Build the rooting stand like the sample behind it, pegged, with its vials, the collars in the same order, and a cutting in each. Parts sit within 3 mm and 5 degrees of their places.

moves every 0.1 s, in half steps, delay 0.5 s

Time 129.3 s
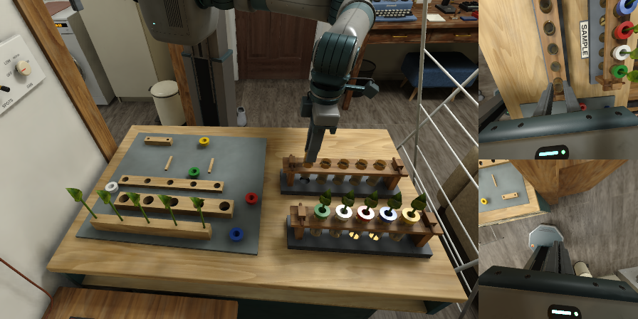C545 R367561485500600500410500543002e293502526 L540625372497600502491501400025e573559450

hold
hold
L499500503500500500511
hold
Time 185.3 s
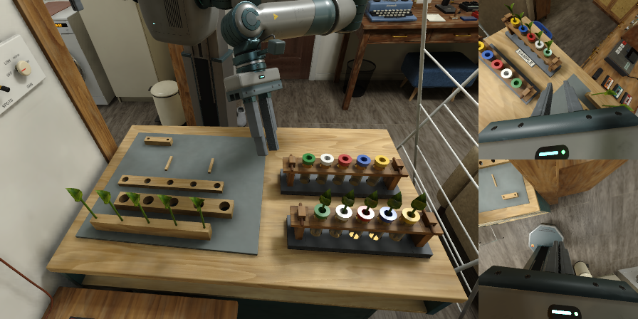C545 R367561485500600500410500543002e293502526 L510605356518583448429474434029e566558442

L435514477484540481500
L435514477484542481500
L435514479483542483500
L435514479483542483500
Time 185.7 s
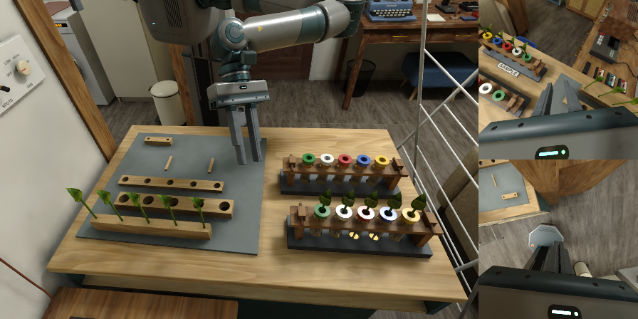C545 R367560485500600500410500543002e293502526 L498609350512575435412478459029e563560439

L433514479483540483500
L436514480484538483500
L446510483486532486500
L459508489489526489500
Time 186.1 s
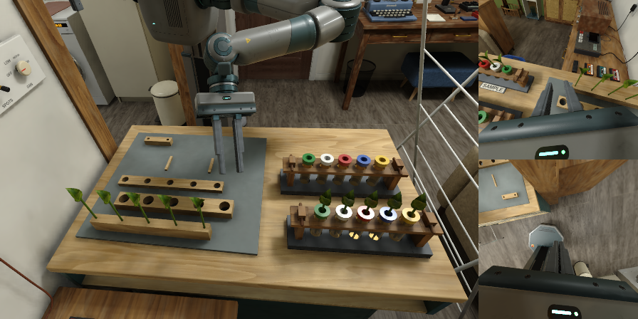C545 R367561485500600500410500543002e293502526 L489611346505568427403485480029e561561436

L476502494
L489498500
hold
hold
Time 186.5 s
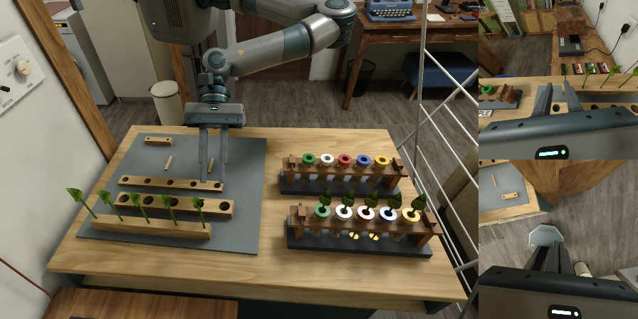C545 R367561485500600500410500543002e293502526 L478614342494561421400494504029e558563434

L496506491
L495516476
L492526464
L493530460497500499497
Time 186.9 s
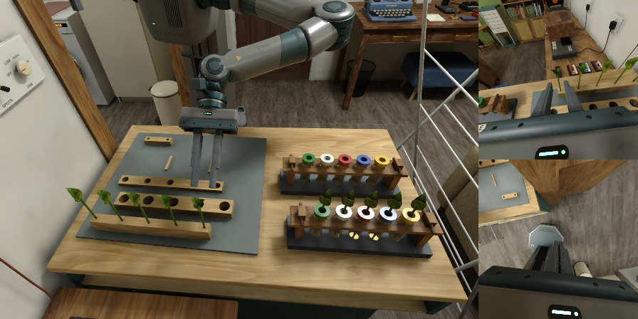C545 R367561485500600500410500543002e293502526 L474615341489559420401498513029e557564433

L491528463
L496524469497500499497
L496512480
L497504493500500500497
hold
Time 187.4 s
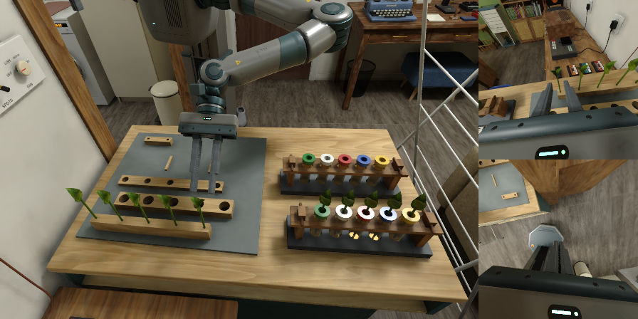C545 R367561485500600500410500543002e293502526 L474617337489559420401498512029e555566432

L499498503500500500497
hold
L499498503500500500497
hold
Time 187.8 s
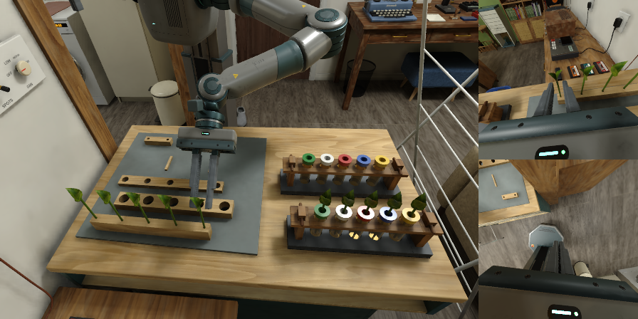C545 R367561485500600500410500543002e293502526 L473622331489558419401499513020e552568429

L500496504500500500497
hold
L500496504500500500497
L499496503
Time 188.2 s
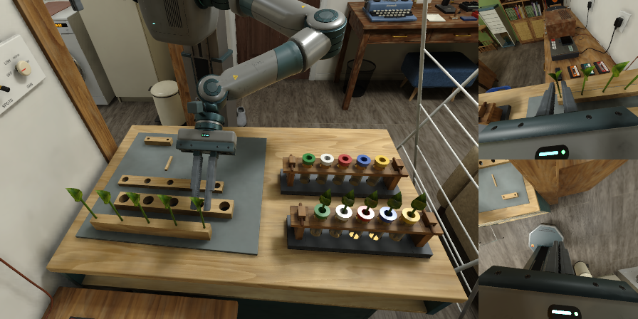C545 R367561485500600500410500543002e293502526 L473622331489558420401498513017e552568429

L499496503500500500497
hold
hold
hold
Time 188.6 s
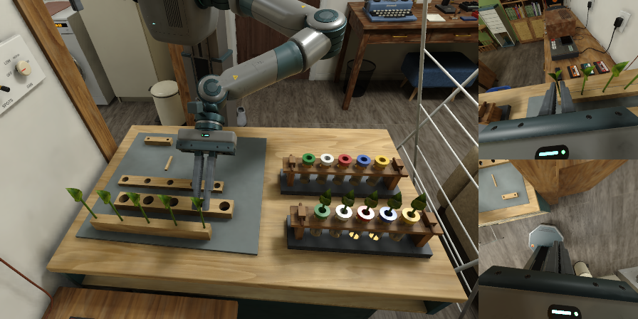C545 R367561485500600500410500543002e293502526 L473622331489559420401498513011e552568429

hold
L499498503500500500508
L499498503500500500510
L499498503500500500505
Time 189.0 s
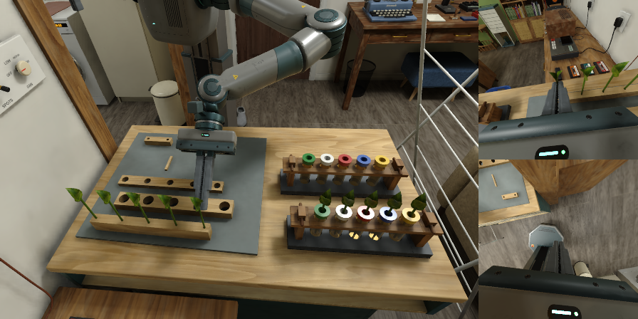C545 R367561485500600500410500543002e293502526 L472622331489559420401498513003e552568429

hold
hold
hold
hold
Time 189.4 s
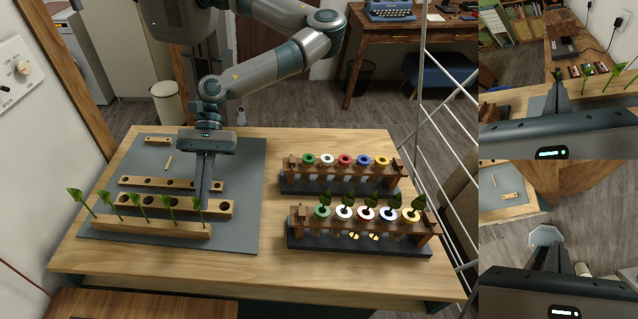C545 R367561485500600500410500543002e293502526 L473622331489559420401498513003e552568429

hold
hold
hold
hold
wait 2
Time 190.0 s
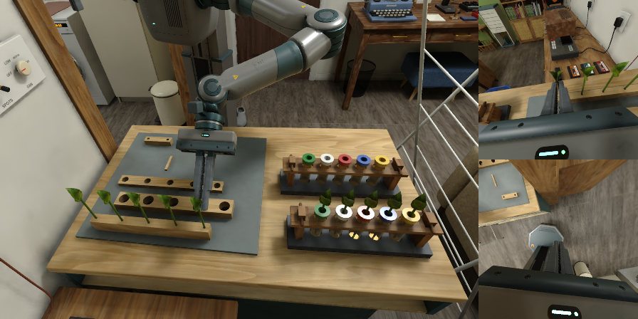C545 R367561485500600500410500543002e293502526 L472622331489559420401498513005e552568429

hold
hold
hold
R499498503500500500508
hold
hold
hold
R500500504500500500497
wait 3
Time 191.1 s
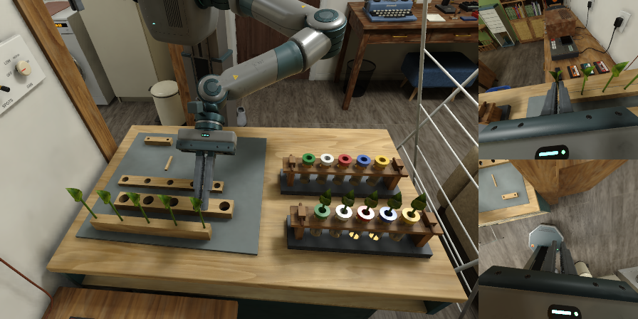C545 R367560485500600500410500543010e293502525 L473622331489559420401498513005e552568429

hold
hold
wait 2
L499496503498500501504
hold
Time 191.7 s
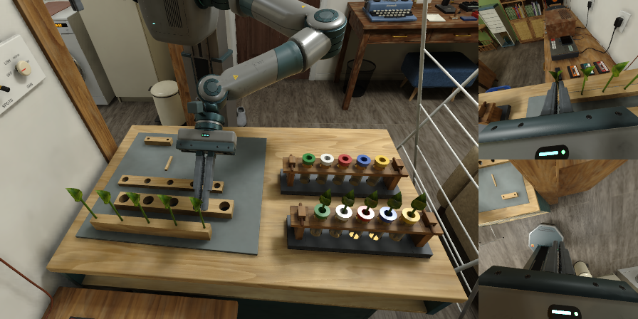C545 R367561485500600500410500543004e293502525 L472622331489559420401498513005e552568429

L499496503500500500504
hold
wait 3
L500498504498500501503
L500498504498500501503
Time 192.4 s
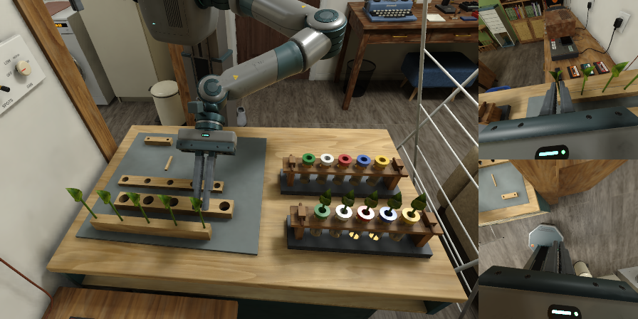C545 R367561485500600500410500543004e293502525 L472622331489558420401498513009e552568429

L501498504500500500495
hold
hold
hold
hold
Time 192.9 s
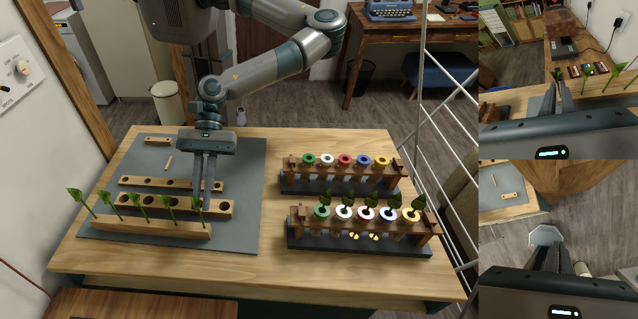C545 R367561485500600500410500543004e293502525 L472622331489558420401498513012e552568429

hold
hold
L499496503499500498505
hold
L497496503500500500497
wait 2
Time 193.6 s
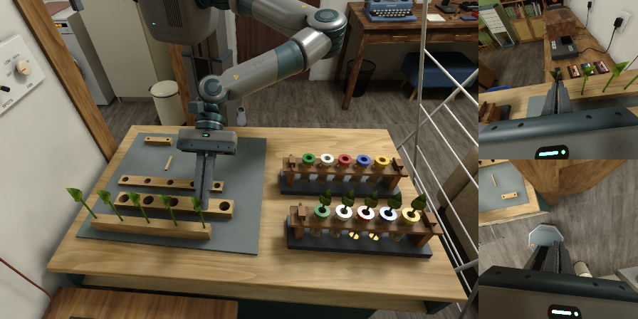C545 R367561485500600500410500543004e293502525 L473622331489559420401498513004e552568429

L499498503498500501503
hold
hold
hold
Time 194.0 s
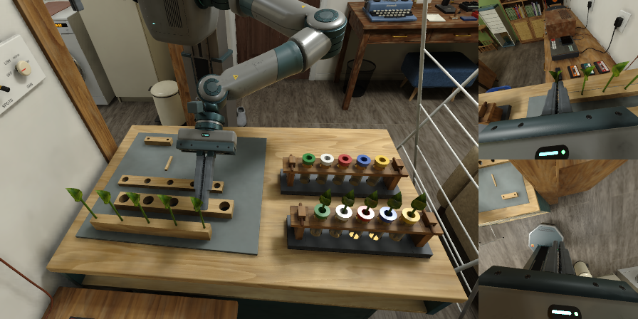C545 R367561485500600500410500543004e293502525 L473622331489559420401498513003e552568429

hold
L499476503
L499454503
L499430503
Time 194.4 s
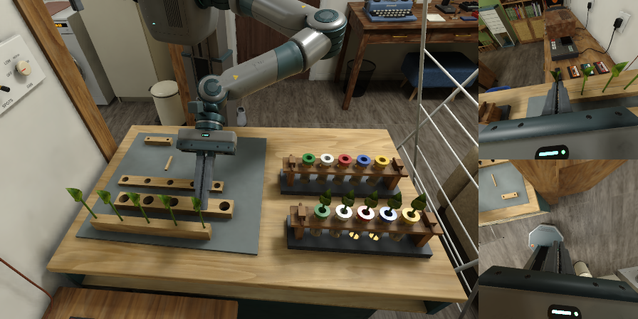C545 R367561485500600500410500543004e293502525 L472622331489558419401498513003e552568429

L500420504
L501414504e499466496
L509414505500498500500
L532420511499492498500
L562430520500484500500
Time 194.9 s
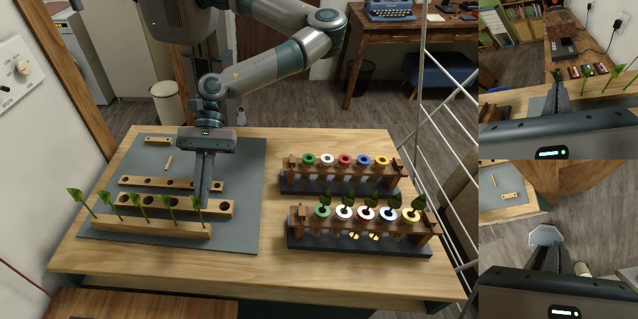C545 R367561485500600500410500543004e293502525 L472620331489558419401498513004e552567429

L594450531499474498500
L617470539500468500500
L631482542499464498500
L636486542499464498500
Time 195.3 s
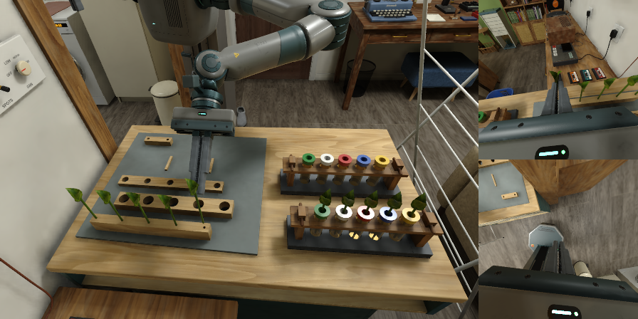C545 R367561485500600500410500543004e293502525 L473607331489558419401498512004e553562430

L636488542499462498500
L636488544500462500500
L635490545500462500500
L635488547501462497500
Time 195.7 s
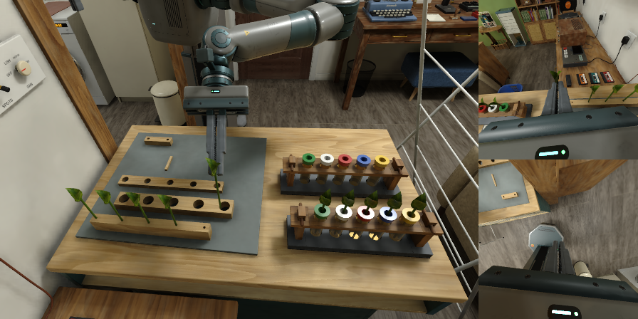C545 R367561485500600500410500543004e293502525 L486597335499558419400498500004e560559435

L635488547501462497500
L635488547499462498500
L635490547499462498500
L633490548499464498500
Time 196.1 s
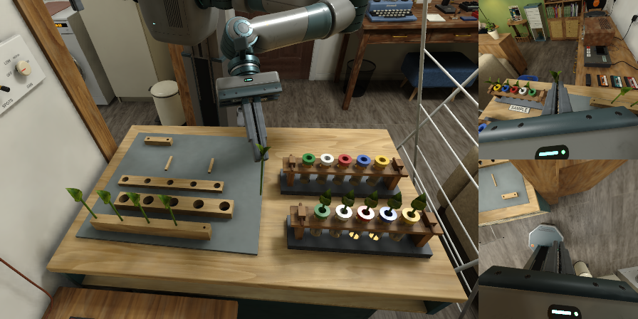C545 R367561485500600500410500543004e293502525 L509596342517558420402499479004e568558444

L633488548500464500500
L634486550500462500500
L634486550500462500500
L632488550501462497500
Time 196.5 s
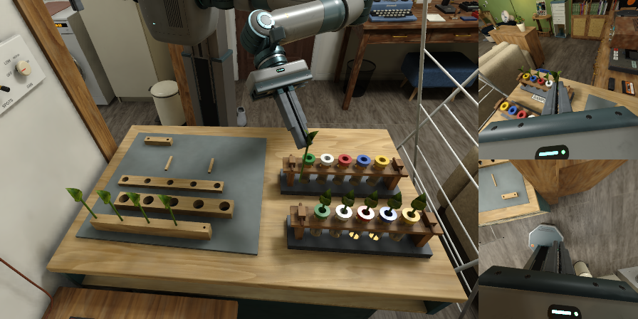C545 R367561485500600500410500543004e293502525 L532594350534558426409499458004e575557454

L630492549499464498500e519502537
L623496548499464498500e518502534
L592512536499472498500e511504522
L560524526499478498500e502502506
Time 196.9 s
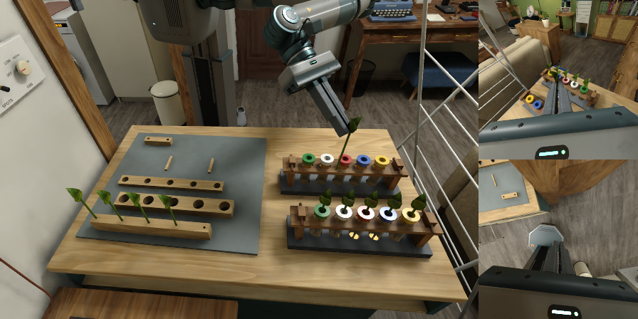C545 R367561485500600500410500543004e293502525 L555593357549558434420499440004e581556464

L525524514
L509514507
hold
hold
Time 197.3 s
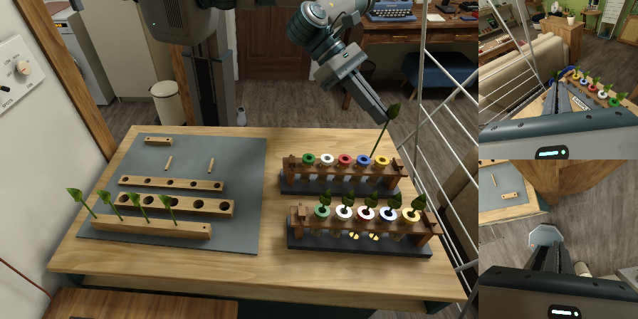C545 R367561485500600500410500543004e293503525 L577592365562557446435500424004e585556471

hold
L499500503499500503500
L498504501500500506500
L500510500500500506500
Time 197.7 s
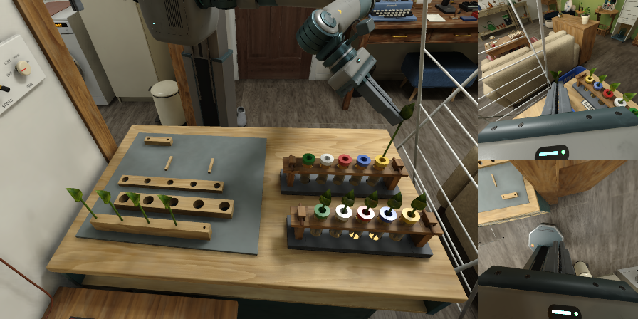C545 R367561485500600500410500543004e293503525 L585596368567557452442500418004e585556473

L501518502500500504500
L500534504499500503500
L500550504
L499566503
